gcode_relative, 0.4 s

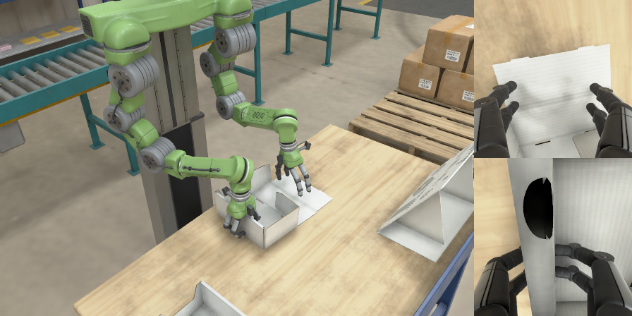R 398 -75 825, 0 0 -100, 1 100 0, 4, tips 19 -13 130, 18 7 130, -18 7 130, -18 -13 130. L 370 198 861, 12 6 -99, 97 -21 11, 115, tips 18 66 146, 18 -66 147, -18 -66 146, -18 66 146. Base. Camera 1193 -727 1839, -64 52 -57, 66 75 -5

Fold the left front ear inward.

T1 G91 G1 X-0.3 Y0.1 Z0.2 A0.0 B0.0 C0.0 S0.0
T2 G91 G1 X-43.2 Y3.0 Z6.4 A-0.1 B-6.7 C0.1 S115.2
